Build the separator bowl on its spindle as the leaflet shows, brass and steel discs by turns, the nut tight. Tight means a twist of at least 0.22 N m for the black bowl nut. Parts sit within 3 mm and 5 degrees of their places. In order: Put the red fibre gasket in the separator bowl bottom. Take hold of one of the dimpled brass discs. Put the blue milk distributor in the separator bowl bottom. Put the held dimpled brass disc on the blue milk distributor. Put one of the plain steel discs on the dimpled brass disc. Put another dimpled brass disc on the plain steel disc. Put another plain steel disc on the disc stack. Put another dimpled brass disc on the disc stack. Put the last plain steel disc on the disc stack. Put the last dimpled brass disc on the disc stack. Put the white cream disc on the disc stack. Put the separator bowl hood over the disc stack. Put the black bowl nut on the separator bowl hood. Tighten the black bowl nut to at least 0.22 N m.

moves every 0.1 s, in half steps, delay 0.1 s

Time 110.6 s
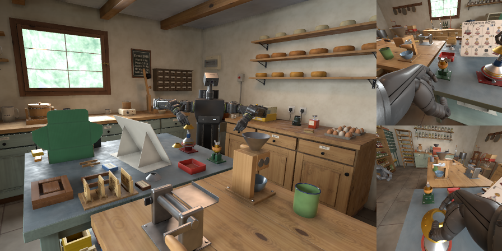C512 R505579622558581510517500401018t514518591i514559592m505538553r491536547l481535543e439552707 L582586616444581517529500596025t513487590i514434591m505463562r492466555l482467550e653563694

Rt499502499i500496499m500499502r500499502l501499501
Rm500499503l501499502
Rm500499503r500499503l501499503
R499512502m500500502
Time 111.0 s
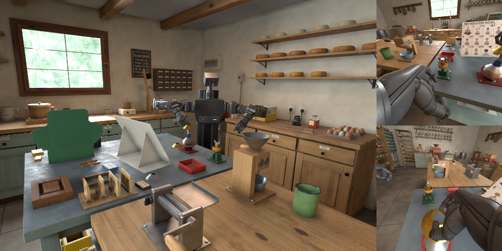C512 R505579622558581510517500401018t514518591i514559592m505537555r491535549l482534544e439552707 L582586616444581517529500596025t513487590i514434591m505463562r492466555l482467550e653563694

R499538502
R499562502
R499578502
R499576502
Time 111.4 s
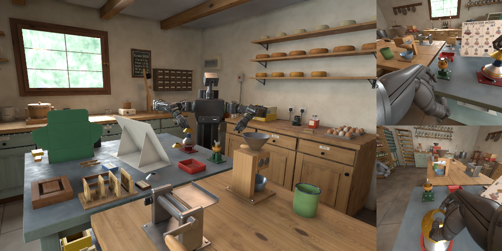C512 R505584622558581510517500401018t513518591i514559593m505537556r491535550l482534546e439555707 L582586616444581517529500596025t513487590i514434591m505463562r492466555l482467550e653563694

R499564502499500502500
R501550503
R501542503
R501534503e505510493
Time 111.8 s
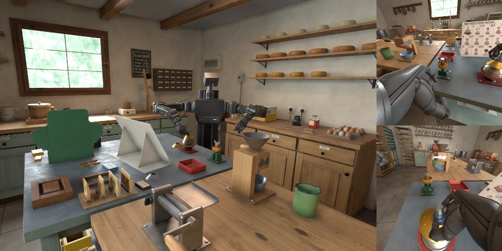C512 R505596622558581510517500401018t514518591i514559593m505537556r491535550l482534546e439560707 L582586616444581517529500596025t513487590i514434591m505463562r492466555l482467550e653563694

Re505504493
hold
Rt500503499i501494498m500500501
R501500503t500504498
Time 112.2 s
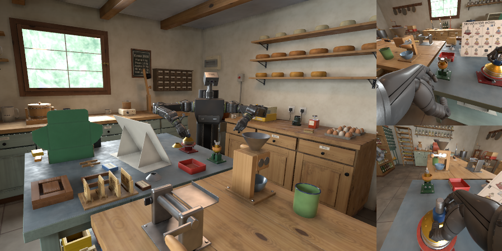C512 R505601622558581510517500401018t513518591i514559593m505537556r491535550l482534546e439561707 L582586616444581517529500596025t513487590i514434591m505463562r492466555l482467550e653563694

Rm500500499l500500499
Rt500502499i500497499m500500499
Rt499500500i499500500m500500499l500500501
Rt500499500i500501500m500500501l500500501
Rt500498500i500502500m500500501
Rt500497500i500503500
Rt500496500i500503500
Ri499505500m500500502r500500502l500500501
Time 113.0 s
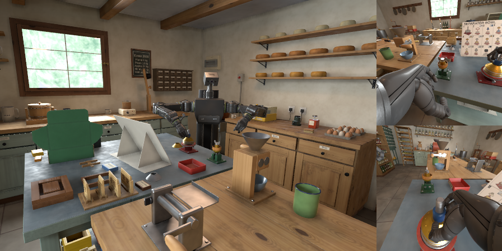C512 R505601622558581510517500401021t513516591i514561593m505537556r491535550l482534546e439561707 L582586616444581517529500596025t513487590i514434591m505463562r492466555l482467550e653563694

Ri500503499r500499503
Rt500500499i500502499m500500503r500499504l500500501
Ri500500499m500500503l500500501
R501480503m500500504l500500501
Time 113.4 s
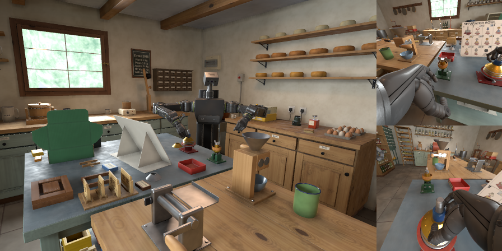C512 R504601622558581510517500401026t513513591i514565592m505537558r491534553l481534547e439561707 L582586616444581517529500596025t513487590i514434591m505463562r492466555l482467550e653563694

R501446503m500500504r500500501l501500501
R502416501500502500500m500500505l501500501
R501400503500504500500m500500502e503454502
R487402505500512500500m500499500l500500501e496452512
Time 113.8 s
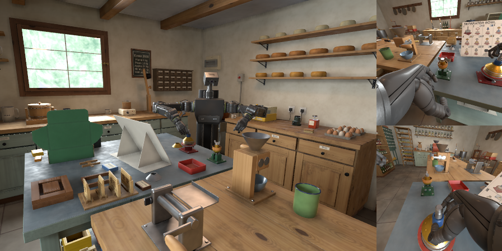C512 R504594622558581509517500401025t513513590i513565591m505537563r491534555l482534548e439558707 L582586616444581517529500596025t513487590i514434591m505463562r492466555l482467550e653563694

R458412508500524500500m500500498e485462526
R430432510500534500500e473470542 L499498502
R404454512500540500500l500499501e465482554
R390470514500542500500
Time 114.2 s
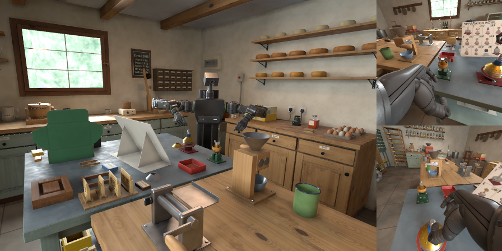C512 R500580623558581504507500400025t513513590i513565591m505537563r491534555l482534549e436551712 L582586616444581517529500596025t513487590i514434591m505463562r492466555l482467550e653563694

R386476514500544500500
R385480515500544500500l501500501
R386478514500544500500
R386478514502542501500l501500500
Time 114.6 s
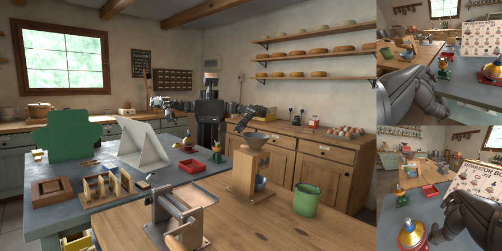C512 R479574624557581487478500402025t513513590i513565591m505537562r491534555l482533550e430551722 L582586616444581517529500596025t513487590i514434591m505463562r492466555l482467550e652564694

R386478514502542501500
R386480514502544501500
R386480514499544502500e487500533
R386478514499544502500e490498529
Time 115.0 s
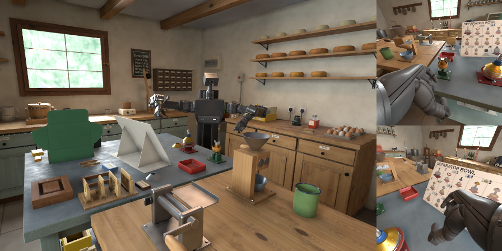C512 R458570626552581473453500412025t513513590i513565591m505537562r491534555l482533550e426552731 L582586616444581517529500596025t513487590i514434591m505463562r492466555l482467550e652564694

R386478514499544502500
R407484511502536501500
R445490506
hold
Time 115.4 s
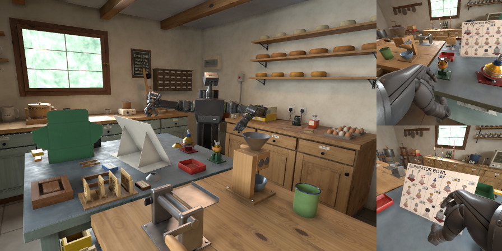C512 R438567628544581460432500426025t513513590i513565591m505537562r491534555l482533550e424552736 L582586616444581517529500596025t513487590i514434591m505463562r492466555l482467550e652563694

R497496501499502502500
hold
hold
B502502500
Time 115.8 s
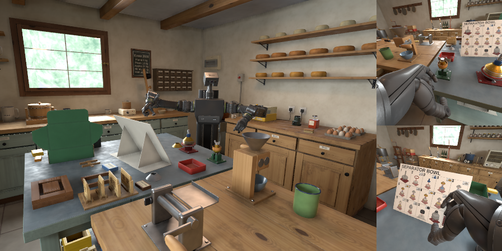C512 R436566628542581459430500429025t513513590i513565591m505537562r491534555l482533550e424552736 L582586616444581517529500596025t513487590i514434591m505463562r492466555l482467550e652563694

B508507500
B515515500
R507500497 B523523500
B531530499
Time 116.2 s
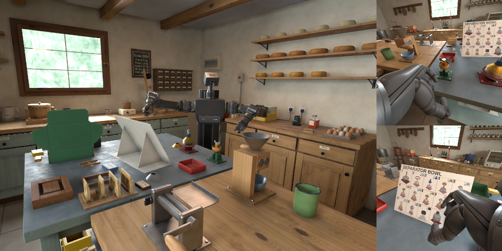C512 R437566627542581458430500429025t513513590i513565591m505537562r491534555l482533550e427552732 L583585614444581517529500596025t513487590i514434591m505463562r492466555l482467550e655563691

B537536499
B541541499
B545544500
B547546500
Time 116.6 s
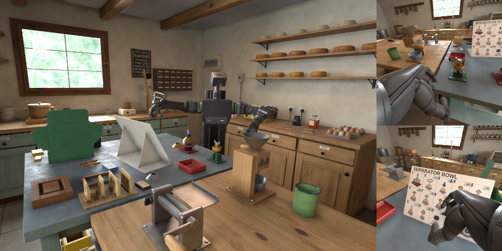C512 R453566609542581459430500429025t513513590i513565591m505537562r491534555l482533550e442552717 L599586597444581518530500596025t513487590i514434591m505463562r492466555l482467550e670563675

B547546499
B546545499
B543542500
B539538500
